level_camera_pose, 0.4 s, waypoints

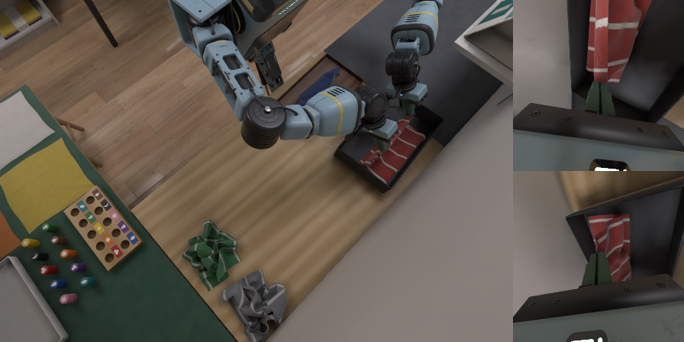R 399 871 386, 48 83 -26, -58 53 62, 2. L 520 895 523, 47 84 -27, -57 53 63, 2. Base. Camera 1004, 0 94 33, 100 0 0
R600718346548583474442553562002 L630724381547584473443553563002 B500500500

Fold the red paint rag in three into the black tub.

R603721344548584475442551563004 L633727378547585474442551563000
